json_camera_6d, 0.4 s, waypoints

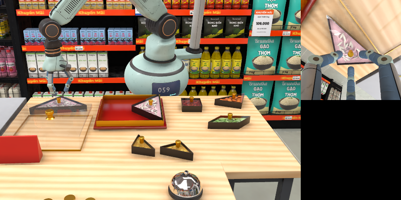R -381 -41 1346, 1 92 40, -94 14 -30, 45, tips 0 -30 146, 26 15 146, -26 15 146. Base. Camera 1414, 0 -92 -40
{"arm": {"position": [-0.381, -0.041, 1.346], "rotation": [0.332, 0.377, -0.865, -0.943, 0.141, -0.301], "gripper": 0.045, "thumb": [0.000, -0.030, 0.146], "index": [0.026, 0.015, 0.146], "middle": [-0.026, 0.015, 0.146]}, "base": [0.000, 0.000, 0.000]}

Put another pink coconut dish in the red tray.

{"arm": {"position": [-0.383, -0.030, 1.352], "rotation": [0.324, 0.381, -0.866, -0.946, 0.126, -0.298], "gripper": 0.044, "thumb": [0.000, -0.030, 0.146], "index": [0.027, 0.016, 0.146], "middle": [-0.026, 0.015, 0.146]}, "base": [0.000, 0.000, 0.000]}
